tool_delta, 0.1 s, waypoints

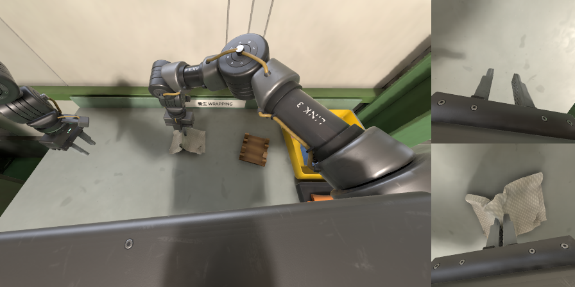R -146 535 393, 0 100 0, 99 0 -10, 4. L -476 461 271, 0 100 0, -9 0 -100, 35. Base. Head -5 58. Camera 604, 0 85 53, 100 0 0

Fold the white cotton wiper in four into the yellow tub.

R500501484499499501501 L500500499500500500500 B500500501 E500500
